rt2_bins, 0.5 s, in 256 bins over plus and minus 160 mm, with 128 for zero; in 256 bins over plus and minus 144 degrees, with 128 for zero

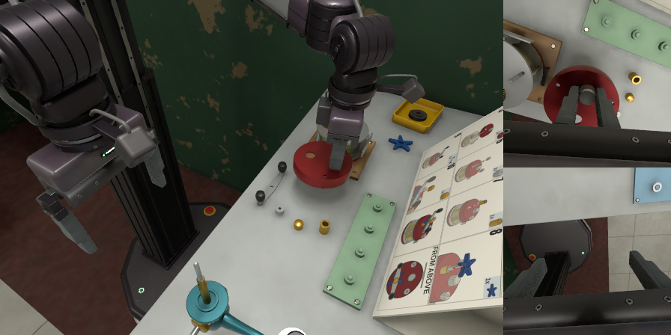R 209 -243 177, 0 0 -100, 0 -100 0, 110. L 393 63 101, 0 0 -100, 27 -96 0, 22. Base. Camera 485 -369 489, -39 60 -70, 86 51 -3

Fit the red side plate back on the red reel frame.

0 128 128 128 128 128 128 0 125 191 186 128 128 128 255 128 128 128
